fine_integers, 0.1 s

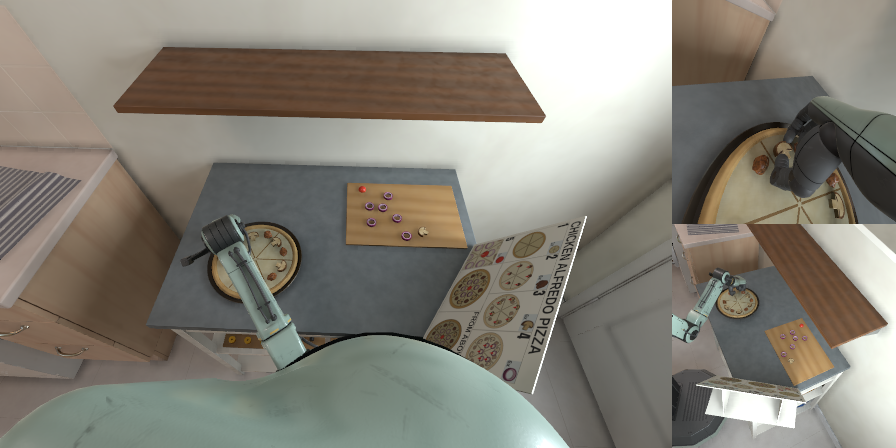R 371 511 18, 0 0 -100, 63 78 0, 12, tips 22 34 129, 24 76 131, 8 53 80, -13 50 71. Base. Head 26 54. Camera 96 32 772, 53 26 -81, 44 -90 0
37094,51145,1756,10474,29596,-62,1170,2230,3415,12894,2352,7645,13065,831,5345,8007,-1335,4980,7143,0,0,0,4547,9374

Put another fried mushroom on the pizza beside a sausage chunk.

37146,51108,1313,10480,29624,4,1068,2230,3415,12894,2352,7645,13065,831,5296,8054,-1336,4982,7133,8,-4,-1,4545,9373
